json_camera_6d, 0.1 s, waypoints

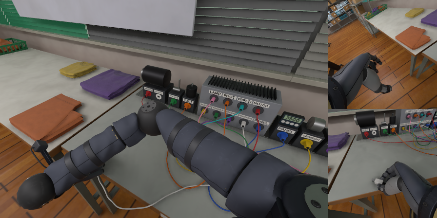R -268 190 556, -34 27 90, 85 -33 42, 2, tips 15 35 124, 16 60 125, 7 43 72, -10 40 63, -21 39 57. L -522 143 166, 16 64 75, 78 39 -49, 51, tips 15 -2 124, 15 -92 125, 6 -43 74, -10 -40 66, -21 -39 59. Base. Head -31 38. Camera 1306, 0 -79 -62
{"right": {"position": [-0.268, 0.190, 0.556], "rotation": [-0.408, -0.906, 0.114, 0.846, -0.328, 0.421], "gripper": 0.002, "thumb": [0.015, 0.035, 0.124], "index": [0.016, 0.060, 0.125], "middle": [0.007, 0.043, 0.072], "ring": [-0.010, 0.040, 0.063], "little": [-0.021, 0.039, 0.057]}, "left": {"position": [-0.522, 0.143, 0.166], "rotation": [0.608, -0.665, 0.434, 0.778, 0.391, -0.492], "gripper": 0.051, "thumb": [0.015, -0.002, 0.124], "index": [0.015, -0.092, 0.125], "middle": [0.006, -0.043, 0.074], "ring": [-0.010, -0.040, 0.066], "little": [-0.021, -0.039, 0.059]}, "base": [0.000, 0.000, 0.000], "head": [-0.541, 0.662]}

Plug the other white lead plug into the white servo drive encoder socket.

{"right": {"position": [-0.268, 0.190, 0.556], "rotation": [-0.404, -0.908, 0.114, 0.848, -0.325, 0.419], "gripper": 0.000, "thumb": [0.015, 0.040, 0.122], "index": [0.016, 0.055, 0.123], "middle": [0.007, 0.043, 0.068], "ring": [-0.010, 0.040, 0.061], "little": [-0.020, 0.039, 0.054]}, "left": {"position": [-0.522, 0.144, 0.165], "rotation": [0.608, -0.664, 0.434, 0.778, 0.391, -0.492], "gripper": 0.050, "thumb": [0.016, -0.001, 0.124], "index": [0.015, -0.091, 0.125], "middle": [0.006, -0.043, 0.075], "ring": [-0.010, -0.040, 0.065], "little": [-0.021, -0.039, 0.060]}, "base": [0.000, 0.000, -0.001], "head": [-0.536, 0.662]}
